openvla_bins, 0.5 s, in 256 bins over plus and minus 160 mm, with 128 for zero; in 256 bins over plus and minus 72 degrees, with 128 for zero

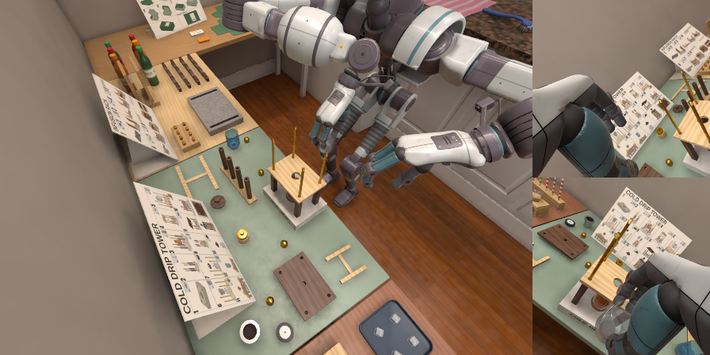R 200 -131 825, 3 57 82, -77 53 -34, 43, tips 22 25 153, 34 88 155, 8 89 154. L 260 3 558, -31 55 78, 95 17 26, 56, tips 22 -20 153, 30 -95 155, 6 -96 155. Base. Camera 861, -4 -58 -82

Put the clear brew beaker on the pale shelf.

64 179 101 128 130 131 61 127 128 128 128 128 128 129 128 128 128 128 128 128 128 128 120 128 128 128 128 128 128 128 128 128 128 128 128
